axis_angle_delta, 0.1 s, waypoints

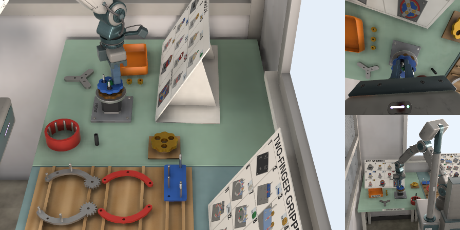R 448 339 107, 1 0 -100, 34 -94 0, 10. Base. Camera 632 -1022 1104, -1 77 -64, 100 1 0

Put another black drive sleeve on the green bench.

position: 0.0 0.0 1.0; rotation: 0.99 0.16 -0.05 0.1; gripper: 0.8
base: 0.0 0.0 0.0
